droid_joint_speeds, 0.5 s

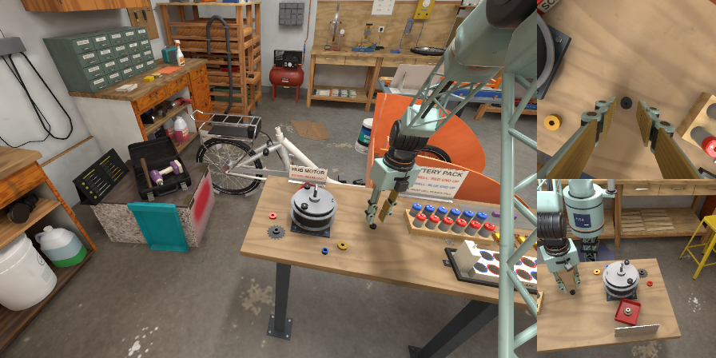R joints -7 43 101 0 36 -25, 813 91 65, -1 0 -100, 51 -86 -1, 41. Torso joints 148. Base. Camera 62 241 732, 74 29 -60, 36 -93 0

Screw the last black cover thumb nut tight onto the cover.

[0.00, 0.05, 0.01, 0.00, -0.06, -0.01, 0.77, 0.000, 0.000, 0.000, 0.000]
